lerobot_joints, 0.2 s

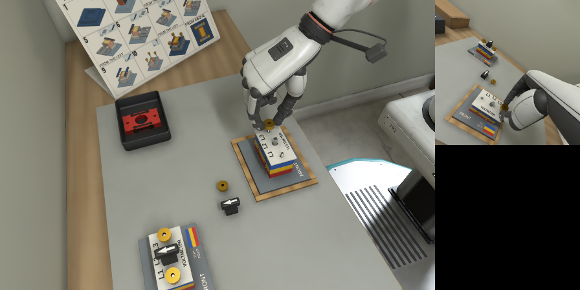R joints 23 -9 138 36 24 -65, 493 -108 922, 0 0 -100, 100 0 0, 7, tips 22 46 176, 22 86 178, 9 64 89, -14 61 80, -31 60 72. Torso joints 468. Camera 712 295 1426, -15 -59 -79, -95 30 -5
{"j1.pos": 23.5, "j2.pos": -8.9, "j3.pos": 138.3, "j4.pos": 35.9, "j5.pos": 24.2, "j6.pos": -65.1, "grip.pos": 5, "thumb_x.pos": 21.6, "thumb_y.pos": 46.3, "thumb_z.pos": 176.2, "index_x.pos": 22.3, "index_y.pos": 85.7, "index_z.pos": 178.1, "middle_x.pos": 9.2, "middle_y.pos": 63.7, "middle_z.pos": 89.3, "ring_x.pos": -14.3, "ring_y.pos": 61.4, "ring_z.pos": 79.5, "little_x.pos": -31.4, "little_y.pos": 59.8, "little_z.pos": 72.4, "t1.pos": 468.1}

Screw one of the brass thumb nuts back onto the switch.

{"j1.pos": 23.5, "j2.pos": -8.3, "j3.pos": 138.7, "j4.pos": 38.0, "j5.pos": 23.4, "j6.pos": -66.9, "grip.pos": 0, "thumb_x.pos": 23.3, "thumb_y.pos": 59.3, "thumb_z.pos": 173.3, "index_x.pos": 24.0, "index_y.pos": 73.7, "index_z.pos": 174.8, "middle_x.pos": 9.1, "middle_y.pos": 63.2, "middle_z.pos": 89.8, "ring_x.pos": -14.6, "ring_y.pos": 61.0, "ring_z.pos": 79.5, "little_x.pos": -30.8, "little_y.pos": 59.8, "little_z.pos": 72.6, "t1.pos": 468.1}
